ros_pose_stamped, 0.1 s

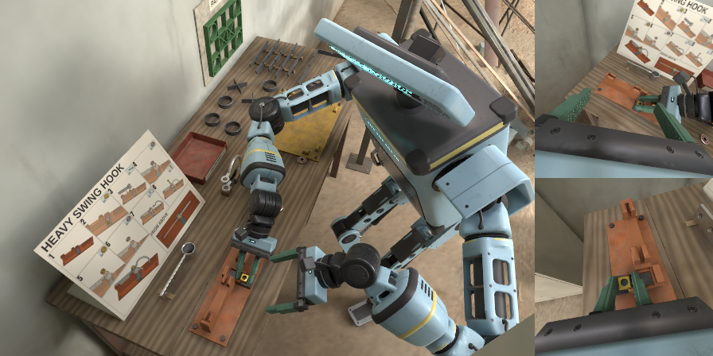R 595 123 40, 47 53 -71, 74 -67 0, 27. L 553 231 189, 74 -35 -58, -42 -91 1, 110. Base. Camera 698 565 1001, -22 -60 -77, -94 34 1
right_pose: {position: {x: 0.5949, y: 0.1231, z: 0.0396}, orientation: {x: -0.844, y: -0.376, z: -0.348, w: 0.157}}
right_gripper: {position: 0.0267}
left_pose: {position: {x: 0.5526, y: 0.2313, z: 0.1894}, orientation: {x: 0.867, y: -0.190, z: 0.448, w: 0.102}}
left_gripper: {position: 0.1100}
base: {forward: 0.0000, left: 0.0000, turn_left: 0.000}

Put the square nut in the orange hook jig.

right_pose: {position: {x: 0.5940, y: 0.1234, z: 0.0456}, orientation: {x: -0.844, y: -0.376, z: -0.349, w: 0.157}}
base: {forward: -0.0001, left: 0.0001, turn_left: 0.000}
